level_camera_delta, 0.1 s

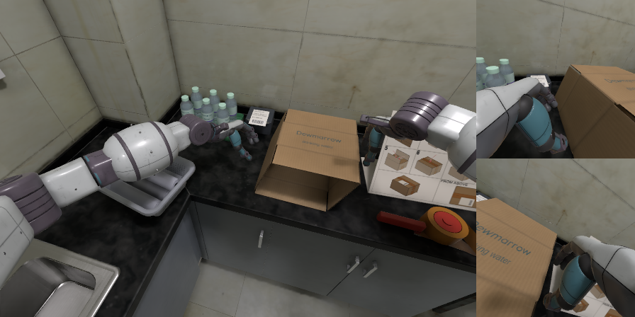R 422 520 539, 0 100 1, 39 -1 92, 70, tips 21 13 153, 30 104 154, 6 103 154. L 49 602 644, 62 77 -12, -27 6 -96, 70, tips 21 -13 153, 30 -103 155, 6 -103 155. Base. Head 6 46. Camera 702, 0 72 70, 100 0 0

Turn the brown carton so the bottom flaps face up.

R508500497500500500501t500500500i500500500m500499500 L511492500518494506501t500500500i500500500m500500500 B500500500
